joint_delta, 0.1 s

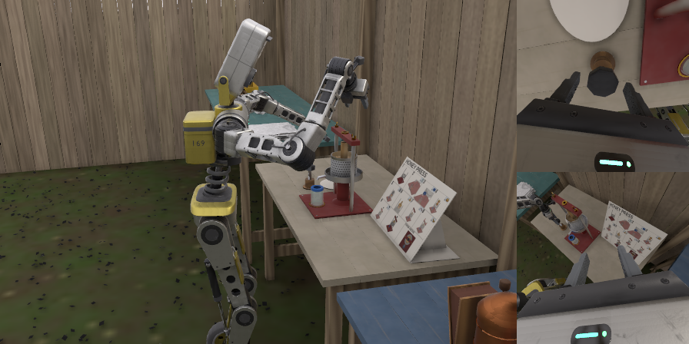R joints 88 47 -36 93 -78 95 -9, 477 -188 583, 38 65 -66, 87 -50 0, 52. L joints 80 74 -110 69 -82 61 -18, 400 551 119, 1 0 -100, -20 -98 0, 79. Torso joints 472. Base. Camera 152 -1862 946, 0 94 -33, 100 -1 -3

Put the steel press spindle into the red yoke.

L481489498486508481495500 B500500500
